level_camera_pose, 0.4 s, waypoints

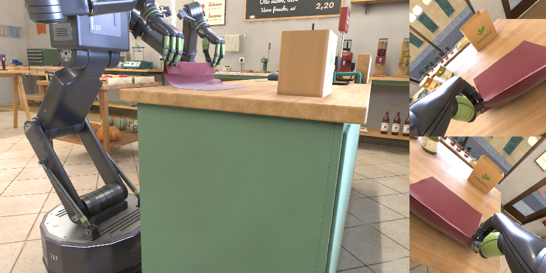R -105 -12 987, -1 100 1, 85 1 -52, 0, tips 16 40 124, 22 54 125, 4 52 125, -13 47 122, -28 49 110. L 28 -12 1187, -1 100 1, -85 -1 52, 0, tips 15 -39 124, 21 -54 126, 4 -53 124, -13 -48 122, -28 -50 110. Camera 948, 1 23 97, 100 -2 0
R474497497499600501585501448000t500500500i500500500m500500500r500500500l500500500 L507497547499600501415499552000t500500500i500500500m500500500r500500500l500500500

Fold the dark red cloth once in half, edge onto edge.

R483501492495600504585506448000t500509497i499493497m500498499 L516501542495600504415494552000t501489496i499508497m500501500l500499500
